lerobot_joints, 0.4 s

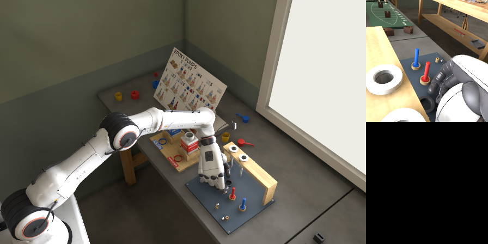R joints -14 64 57 -71 98 135, 772 -20 834, 35 -27 -90, -61 -79 0, 29, tips 23 31 155, 23 101 157, 9 62 105, -14 57 94, -30 56 85. Torso joints 525. Base. Camera 241 -658 1942, 33 65 -68, 89 -46 -1
{"j1.pos": -13.5, "j2.pos": 63.8, "j3.pos": 56.9, "j4.pos": -70.9, "j5.pos": 97.6, "j6.pos": 135.2, "grip.pos": 21, "thumb_x.pos": 23.3, "thumb_y.pos": 31.4, "thumb_z.pos": 155.0, "index_x.pos": 23.5, "index_y.pos": 101.0, "index_z.pos": 156.5, "middle_x.pos": 9.1, "middle_y.pos": 61.9, "middle_z.pos": 105.4, "ring_x.pos": -14.2, "ring_y.pos": 57.2, "ring_z.pos": 93.7, "little_x.pos": -30.4, "little_y.pos": 55.5, "little_z.pos": 84.6, "t1.pos": 525.3, "forward.pos": 0.0, "left.pos": 0.0, "turn_left.pos": 0.0}

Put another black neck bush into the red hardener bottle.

{"j1.pos": -13.5, "j2.pos": 63.9, "j3.pos": 56.9, "j4.pos": -70.8, "j5.pos": 97.3, "j6.pos": 135.4, "grip.pos": 17, "thumb_x.pos": 23.3, "thumb_y.pos": 36.4, "thumb_z.pos": 155.0, "index_x.pos": 23.5, "index_y.pos": 96.0, "index_z.pos": 156.5, "middle_x.pos": 9.2, "middle_y.pos": 61.9, "middle_z.pos": 105.5, "ring_x.pos": -14.1, "ring_y.pos": 56.8, "ring_z.pos": 93.8, "little_x.pos": -30.1, "little_y.pos": 55.5, "little_z.pos": 85.1, "t1.pos": 525.4, "forward.pos": 0.0, "left.pos": 0.0, "turn_left.pos": 0.0}
